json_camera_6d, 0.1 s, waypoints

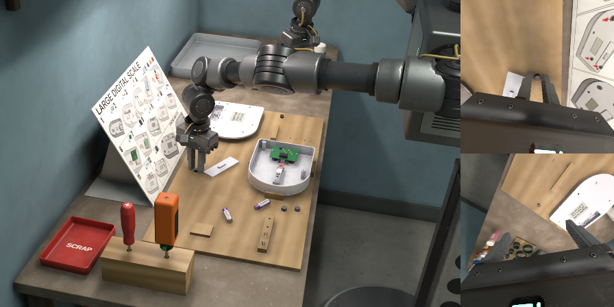R 195 -275 1838, -14 78 62, -79 29 -54, 110. L -95 37 1638, -5 84 53, -84 -33 44, 20. Base. Camera 936, 5 -84 -53
{"right": {"position": [0.195, -0.275, 1.838], "rotation": [0.598, 0.560, -0.573, -0.790, 0.292, -0.539], "gripper": 0.110}, "left": {"position": [-0.095, 0.037, 1.638], "rotation": [-0.547, 0.422, -0.723, -0.835, -0.331, 0.438], "gripper": 0.020}, "base": [0.000, 0.000, 0.000]}

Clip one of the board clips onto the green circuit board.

{"right": {"position": [0.195, -0.275, 1.838], "rotation": [0.598, 0.560, -0.573, -0.790, 0.292, -0.539], "gripper": 0.110}, "left": {"position": [-0.095, 0.037, 1.638], "rotation": [-0.547, 0.422, -0.723, -0.836, -0.331, 0.438], "gripper": 0.000}, "base": [0.000, 0.000, 0.001]}
